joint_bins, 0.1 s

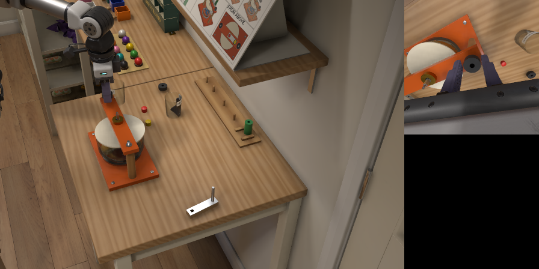R joints -87 108 83 133 72 83 -33, 565 103 154, 0 0 -100, 22 98 0, 35. Torso joints 664. Base. Camera 344 -1037 1028, 30 68 -67, 92 -40 2

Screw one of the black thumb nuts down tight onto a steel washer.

129 123 127 128 131 133 86 81 129 128 128 128
